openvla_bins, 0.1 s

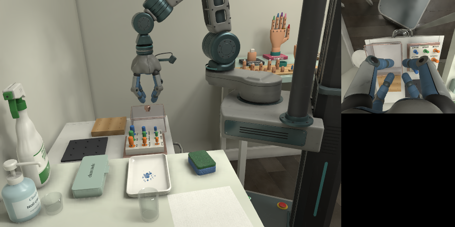R -83 -63 1008, 4 92 39, -68 32 -67, 36, tips 0 -28 157, 28 0 158, 0 28 158, -28 0 157. Base. Camera 485, -4 -92 -40

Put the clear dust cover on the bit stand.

126 125 138 128 125 128 58 128 128 128 128 128 128 128 128 128 128 128 128 128 128 128
